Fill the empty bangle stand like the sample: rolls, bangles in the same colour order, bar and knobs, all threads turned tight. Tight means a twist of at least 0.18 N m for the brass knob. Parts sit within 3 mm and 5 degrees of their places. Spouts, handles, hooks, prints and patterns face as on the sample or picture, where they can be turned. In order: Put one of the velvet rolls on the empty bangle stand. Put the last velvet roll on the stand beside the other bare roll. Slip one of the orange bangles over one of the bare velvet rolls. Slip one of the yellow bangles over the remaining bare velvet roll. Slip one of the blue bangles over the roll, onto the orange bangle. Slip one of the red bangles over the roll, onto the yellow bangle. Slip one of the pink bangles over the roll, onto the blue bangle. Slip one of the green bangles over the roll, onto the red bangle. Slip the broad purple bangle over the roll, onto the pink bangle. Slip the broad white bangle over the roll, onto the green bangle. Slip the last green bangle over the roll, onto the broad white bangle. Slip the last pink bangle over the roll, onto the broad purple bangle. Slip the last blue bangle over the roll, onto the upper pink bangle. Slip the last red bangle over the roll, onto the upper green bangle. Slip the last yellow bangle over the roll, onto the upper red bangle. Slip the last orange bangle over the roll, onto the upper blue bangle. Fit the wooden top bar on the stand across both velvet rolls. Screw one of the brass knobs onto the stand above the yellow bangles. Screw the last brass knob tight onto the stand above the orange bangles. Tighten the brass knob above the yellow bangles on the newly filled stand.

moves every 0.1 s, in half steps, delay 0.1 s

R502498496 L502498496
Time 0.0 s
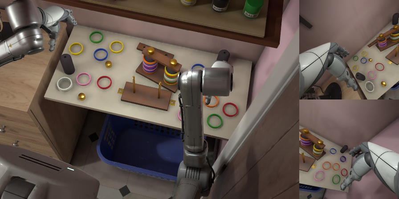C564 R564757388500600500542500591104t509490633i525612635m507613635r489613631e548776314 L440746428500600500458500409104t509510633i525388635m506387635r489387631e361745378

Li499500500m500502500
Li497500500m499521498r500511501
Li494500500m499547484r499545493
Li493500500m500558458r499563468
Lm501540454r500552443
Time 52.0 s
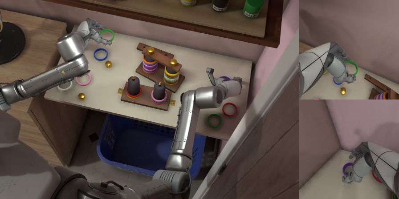C564 R590810425496572569600503502045t512509634i516593636m507547580r489543571e529777308 L472781455565572525538498408037t512488634i516416636m507453576r489456568e377780381

L556474412500540500500e502496505
L557492410500538500500e504500502
L558508408498538499500e506504496
L556518412498536499500e508506493
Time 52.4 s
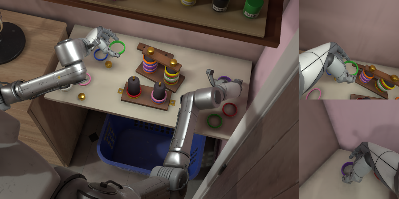C564 R591813425499572570600503499045t512509634i516593636m507547580r489543571e527777311 L484775436569572506511498401037t512488634i516416636m507453576r489456568e377779382

L554522415498534499500e508504493
R498498499 L545520429499528497500e509502496
L534514446499522497500
L519508467500514500500
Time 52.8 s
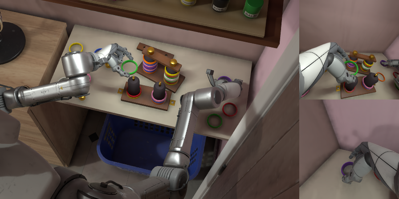C564 R591813425499572570600503499045t512509634i516593636m507547580r489543571e527777311 L495779418569572489487497401037t512488634i516416636m507453576r489456568e379781380

hold
hold
hold
hold
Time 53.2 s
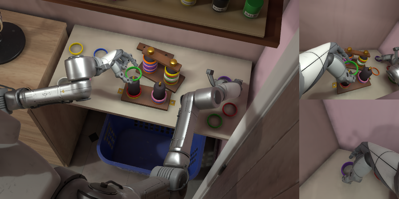C564 R591814426499572570600503499045t512509634i516593636m507547580r489543571e527777311 L498781414568572485481497402037t512488634i516416636m507453576r489456568e379781380

hold
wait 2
L497520496
L497540496
L499554497
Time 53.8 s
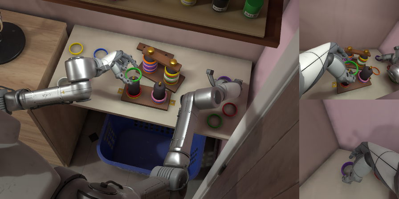C564 R591814426499572570600503499045t512509634i516593636m507547580r489543571e527777311 L498784414568572485481497402037t512488634i516416636m507453576r489456568e379781379

L499562497
L496568498e489512477
R498496499 L496568498e490512479
L498566499e496512478
